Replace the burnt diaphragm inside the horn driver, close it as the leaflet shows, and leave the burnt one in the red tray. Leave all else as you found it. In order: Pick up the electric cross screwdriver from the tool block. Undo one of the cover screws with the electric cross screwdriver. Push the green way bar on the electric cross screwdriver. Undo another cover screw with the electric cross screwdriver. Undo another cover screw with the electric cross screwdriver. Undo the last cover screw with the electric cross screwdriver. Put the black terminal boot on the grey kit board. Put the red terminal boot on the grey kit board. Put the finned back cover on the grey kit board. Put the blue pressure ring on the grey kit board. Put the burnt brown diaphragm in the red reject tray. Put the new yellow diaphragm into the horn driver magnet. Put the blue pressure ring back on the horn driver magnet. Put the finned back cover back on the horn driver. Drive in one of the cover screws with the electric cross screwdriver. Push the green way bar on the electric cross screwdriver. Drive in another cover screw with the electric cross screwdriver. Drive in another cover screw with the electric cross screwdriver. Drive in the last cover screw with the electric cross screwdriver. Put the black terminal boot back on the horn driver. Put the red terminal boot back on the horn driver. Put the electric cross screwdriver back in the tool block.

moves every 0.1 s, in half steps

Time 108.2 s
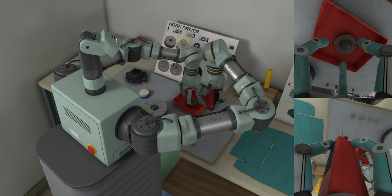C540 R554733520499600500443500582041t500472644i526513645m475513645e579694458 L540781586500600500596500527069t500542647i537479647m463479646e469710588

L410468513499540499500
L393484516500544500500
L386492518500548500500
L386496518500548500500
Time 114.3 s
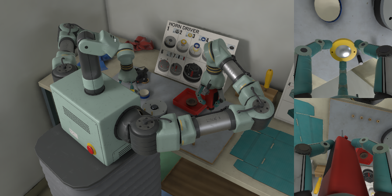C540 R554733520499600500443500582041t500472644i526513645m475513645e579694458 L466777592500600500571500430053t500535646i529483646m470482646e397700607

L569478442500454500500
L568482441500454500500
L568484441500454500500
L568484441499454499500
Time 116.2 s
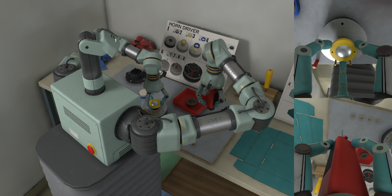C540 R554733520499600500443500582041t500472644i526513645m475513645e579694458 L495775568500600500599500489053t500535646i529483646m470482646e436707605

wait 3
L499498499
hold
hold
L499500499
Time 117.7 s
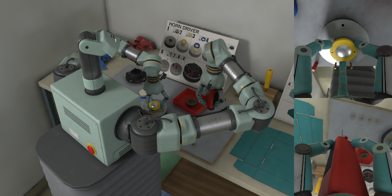C540 R554733520499600500443500582041t500472644i526513645m475513645e579694458 L495778568500600500599500489053t500535646i529483646m470482646e435709605

L497506500i488506497m512509496
hold
L499500499
Rm534483480
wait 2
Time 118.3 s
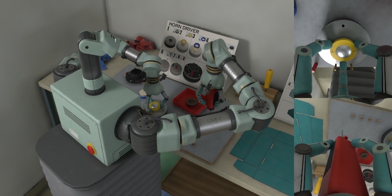C540 R554733520499600500443500582041t500472644i526513645m475513645e579694458 L495779569500600500599500489054t500536646i529483646m469483646e435710605

Lt500495498i494503498m507504498
Lt500501500i499500500m501500500
Lt500501500i501499500m499499500
Lt500502500i502499500m498499500
Lt500503500i503498500m497498500
Lt500506500i507496500m495497500
Li508496500
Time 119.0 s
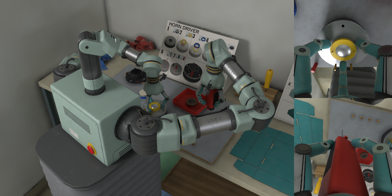C540 R554733520499600500443500582041t500472644i526513645m475513645e579694458 L495779569500600500599500489062t500540646i532481646m466480646e435710605

Li507497500
Li505498500
Li501500500
L499490499
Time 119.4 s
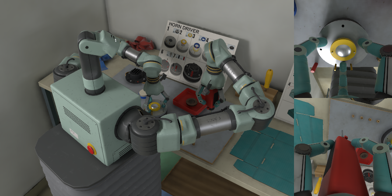C540 R554733520499600500443500582041t500472644i526513645m475513645e579694458 L495779569500600500599500489071t500543646i539478646m463479646e435710605

L499476499i498501500
L494462506t500501500i499500500m499499500
L489450517
L481456543
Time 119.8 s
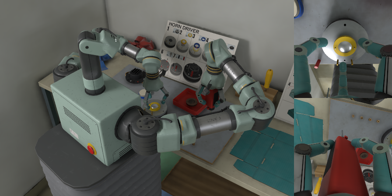C540 R554733520499600500443500582041t500472644i526513645m475513645e579694458 L494773570500600500599500489071t500543646i538478646m462478646e434706605

L472476573
L462500597500498500500
L458516607
L457522608
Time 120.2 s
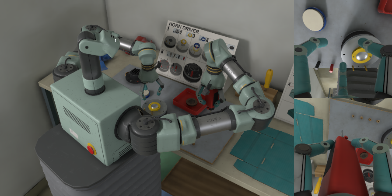C540 R554733520499600500443500582041t500472644i526513645m475513645e579694458 L488773586500600499599500490071t500544646i538478646m462478646e424703607

L457526606
L462530594
L469534578
L477534556
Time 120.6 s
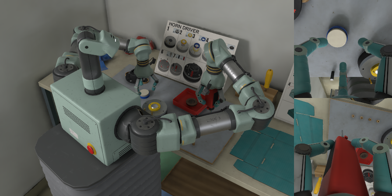C540 R554733520499600500443500582041t500472644i526513645m475513645e579694458 L483778602500600499600500490071t500544646i538478646m462478646e414705608

L484530534
L492520517
hold
hold
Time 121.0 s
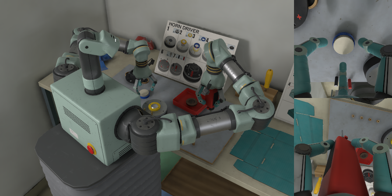C540 R554733520499600500443500582041t500472644i526513645m475513645e579694458 L481782606500600500600500490071t500544646i538478646m462478646e412707608

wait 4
L500496497
hold
hold
L500506497
L501516496
L501528496
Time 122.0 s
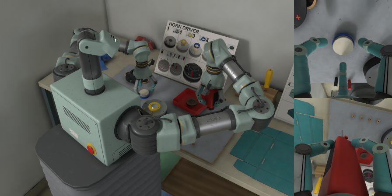C540 R554733520499600500443500582041t500472644i526513645m475513645e579694458 L482783606500600500600500490071t500544646i538478646m462478646e413707608

L500532497
L499530499
L499522499501498499500
L499514499
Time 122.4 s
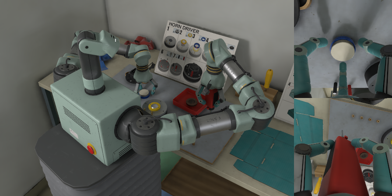C540 R554733520499600500443500582041t500472644i526513645m475513645e579694458 L482789606500600500600500490071t500544646i538478646m462478646e414710607

L500508497
hold
hold
hold
Lt500492500i493504500m507504500
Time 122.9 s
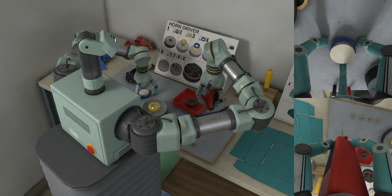C540 R554733520499600500443500582041t500472644i526513645m475513645e579694458 L482790606500600500600500491071t500544646i538478646m462478646e414711607

Lt500488500i490506500m510506500
Lt500489500i490506500m510506500
Lt500497499i496503499m504502499
Rm533482480 Lt500495498i492505497m509505497
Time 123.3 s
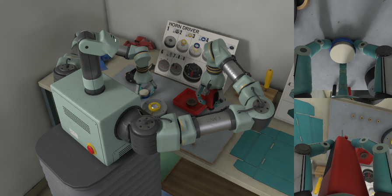C540 R554733520499600500443500582041t500472644i526513645m475513645e579694458 L482790606500600500600500491055t500534647i531482647m469482647e414711607

Lt500491497i487508495m514508495
L497492497t500490497i487507496m513507496
L497484497
L499474499
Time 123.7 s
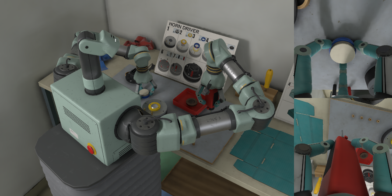C540 R554733520499600500443500582041t500472644i526513645m475513645e579694458 L482789605500600500600500491052t500534646i530483646m470483646e413711607

L499466499
L499468499
hold
hold
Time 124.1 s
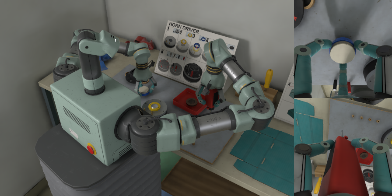C540 R554733520499600500443500582041t500472644i526513645m475513645e579694458 L482785606501600500600500491052t500534646i530483646m470483646e413708608

hold
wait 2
L500480492
L502462483
L512446462
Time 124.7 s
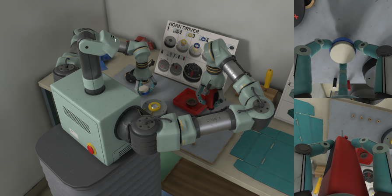C540 R554733520499600500443500582041t500472644i526513645m475513645e579694458 L482782605500600500600500491052t500534646i530483646m470483646e413707608

L521444434
L532450406i487505496
L539462387
L543472380
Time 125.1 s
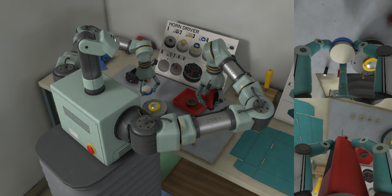C540 R554733520499600500443500582041t500472644i526513645m475513645e579694458 L487774591501600500600500491052t500534646i530483646m470483646e419704608

L541478379499502501500
L536484390
L531492407
L520504436
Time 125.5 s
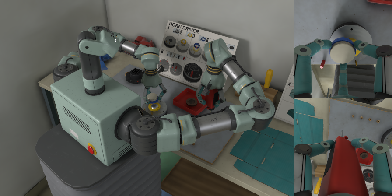C540 R554733520499600500443500582041t500472644i526513645m475513645e579694458 L494772573500600500600500490052t500533646i530483646m470483646e432704606

L511514463
hold
L498506496
hold
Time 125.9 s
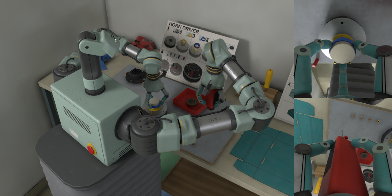C540 R554733520499600500443500582041t500472644i526513645m475513645e579694458 L495774568500600500600500490052t500533646i530483646m470483646e436706605

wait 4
L497498500
hold
hold
hold
L497500500
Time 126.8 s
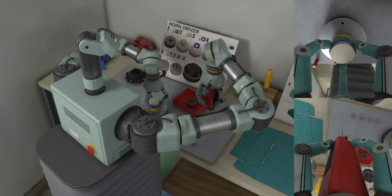C540 R554733520499600500443500582041t500472644i526513645m475513645e579694458 L495774568500600500600500490052t500533646i530483646m470483646e436707605

L497502500
L499506499
L499506499
L499506499
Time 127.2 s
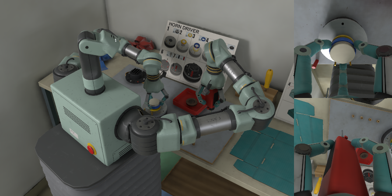C540 R554733520499600500443500582041t500472644i526513645m475513645e579694458 L495775568500600500600500490052t500533646i530483646m470483646e436707605

L499506499501500499500
L499506499
L497506497
hold
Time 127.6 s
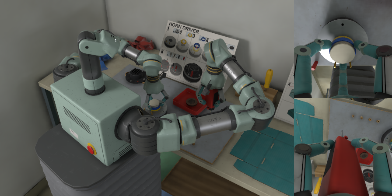C540 R554733520499600500443500582041t500472644i526513645m475513645e579694458 L495777568500600500600500490052t500533646i530483646m470483646e436708605

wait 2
Lt500494498i490505497m510505497
Lt500498499i497502499m503502499
Lt500501500i501500500m499500500
Lt500502500i502499500m498499500
Lt500503500i502498500m497498500
Lt500504500i503498500m497498500
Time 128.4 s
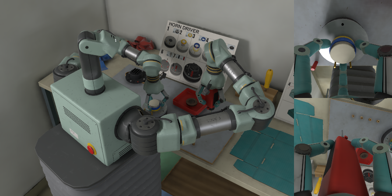C540 R554733520499600500443500582041t500472644i526513645m475513645e579694458 L495777568500600500600500490059t500537646i533481646m467482646e436708605

Lt500507500i505497500m495497500
Lt500506501i505497501
Lm497498501
hold
L499496499m499499500
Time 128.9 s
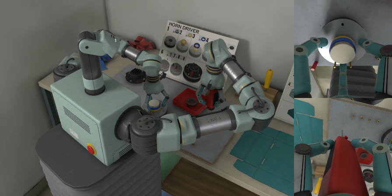C540 R554733520499600500443500582041t500472644i526513645m475513645e579694458 L495777568500600500600500490071t500544647i538478647m462479647e436708605

L499484499
L497466503t500504500i503498500m497498500
L492450514t500506500i506497500m494496500
L485444533i505497500m495497500
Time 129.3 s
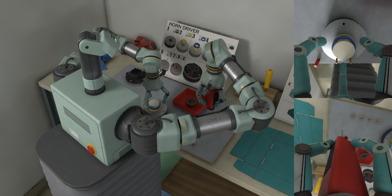C540 R554733520499600500443500582041t500472644i526513645m475513645e579694458 L495771570500600500600500490080t500548647i541476647m459476647e435706605

L476456566t500503500
L468476594
L461494613
L457504620
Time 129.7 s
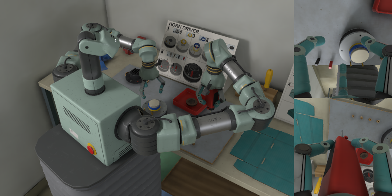C540 R554733520499600500443500582041t500472644i526513645m475513645e579694458 L490768585500600500600500490083t500550647i543475647m457475646e425701607

L457506623
L457508623
L459508621
L457508620
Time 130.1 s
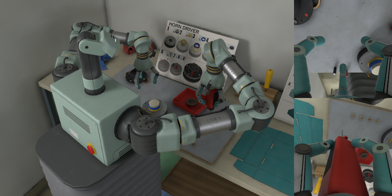C540 R554733520499600500443500582041t500472644i526513645m475513645e579694458 L483769607500600500600500490083t500550647i543475647m457475646e413700608

L457508620
L459508621
L459508621
L460508617
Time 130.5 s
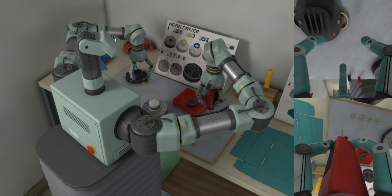C540 R554733520499600500443500582041t500472644i526513645m475513645e579694458 L476771628500600500600500490083t500550647i543475647m457475646e409700608

L463510603
L468510586
L477512561
L487510540
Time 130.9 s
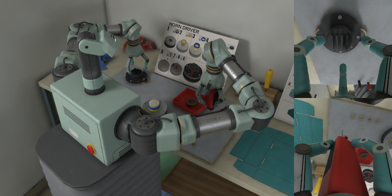C540 R554733520499600500443500582041t500472644i526513645m475513645e579694458 L471774642500600500600500490083t500550647i543475647m457475646e409701608

L492506520
hold
hold
L497498497500498500500
hold
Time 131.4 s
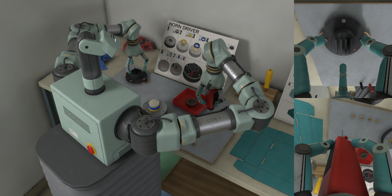C540 R554733520499600500443500582041t500472644i526513645m475513645e579694458 L470775644500600500600500490083t500550647i543475647m457475646e410701608

L500496497
L500496497
L500500497
L500510497
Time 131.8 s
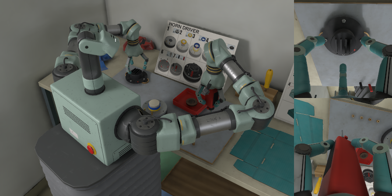C540 R554733520499600500443500582041t500472644i526513645m475513645e579694458 L470775644500600500600500491083t500550647i543475647m457475646e410701608

L500520497
L500530497
L500532497
L500528497
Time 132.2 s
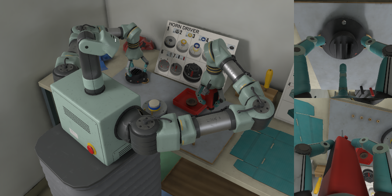C540 R554733520499600500443500582041t500472644i526513645m475513645e579694458 L470780645500600500600500491083t500550647i543475647m457475646e411704608

L500518497
L500510497
hold
hold
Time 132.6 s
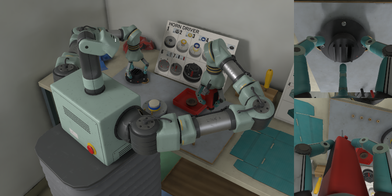C540 R554733520499600500443500582041t500472644i526513645m475513645e579694458 L470783645500600500600500491083t500550647i543475647m457475646e412706608

L500498497
Lt500492500i493504500m507504500
Lt500488500i490506500m511506500
Lt500488500i490506500m510506500
Lt500496500i497502500m503502500
